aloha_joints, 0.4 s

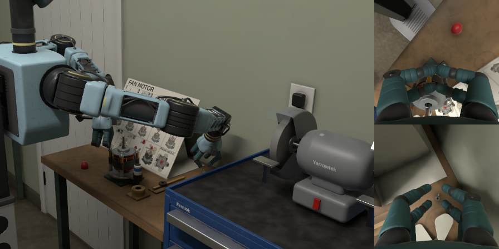R joints 73 42 -90 68 105 -52 41, 603 -188 50, 21 45 -87, 91 -42 0, 18, tips 19 -17 131, 19 17 131, -19 17 131, -19 -17 131. L joints 94 22 -107 121 84 -75 -35, 316 18 99, 0 0 -100, 71 71 0, 0, tips 19 6 108, 19 -7 109, -19 -8 109, -19 6 108. Torso joints 725. Base. Camera -509 -1252 705, 66 68 -32, 73 -68 3
[1.634, 0.382, -1.867, 2.116, 1.474, -1.305, -0.619, 0.00, 0.019, 0.006, 0.108, 0.019, -0.007, 0.109, -0.019, -0.008, 0.109, -0.019, 0.006, 0.108, 1.267, 0.725, -1.569, 1.182, 1.831, -0.914, 0.722, 0.16, 0.019, -0.017, 0.131, 0.019, 0.017, 0.131, -0.019, 0.017, 0.131, -0.019, -0.017, 0.131, 0.725, 0.000, 0.000, 0.000]

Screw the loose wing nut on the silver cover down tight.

[1.641, 0.381, -1.837, 2.117, 1.497, -1.318, -0.498, 0.16, 0.019, 0.018, 0.108, 0.019, -0.018, 0.109, -0.019, -0.017, 0.108, -0.019, 0.017, 0.109, 1.266, 0.726, -1.568, 1.181, 1.831, -0.914, 0.720, 0.16, 0.019, -0.017, 0.131, 0.019, 0.016, 0.131, -0.019, 0.017, 0.131, -0.019, -0.017, 0.132, 0.725, 0.000, 0.000, 0.000]
